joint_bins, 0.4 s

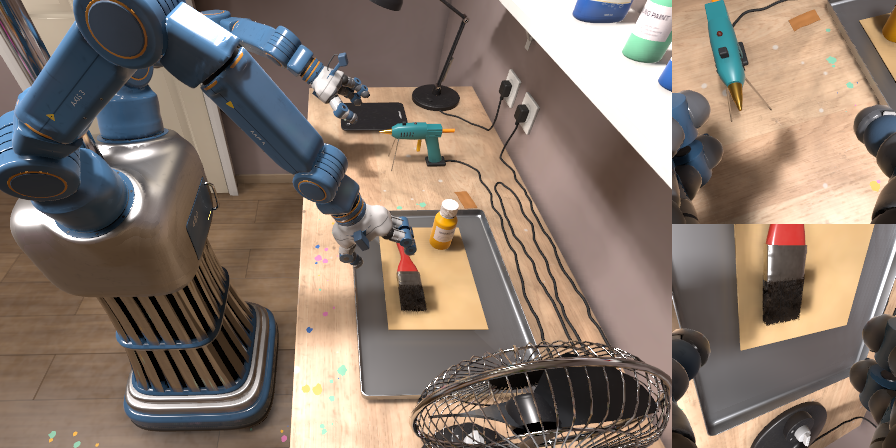R joints -14 43 -28 102 19 7 -26, 595 -226 147, 50 0 -87, 87 0 50, 84, tips 0 -54 116, 16 53 117, -15 52 117. L joints 68 79 87 123 48 -57 -42, 566 196 212, 79 -21 -58, -26 -97 0, 79, tips 0 51 116, 15 -50 118, -15 -50 117. Torso joints 285. Camera 501 -709 726, 1 69 -72, 100 -2 0

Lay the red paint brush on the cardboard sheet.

134 117 137 145 127 107 124 188 128 128 128 128 128 128 128 128 128 128 128 128 128 128 128 128 177 128 128 128 128 128 128 128 128 128 128
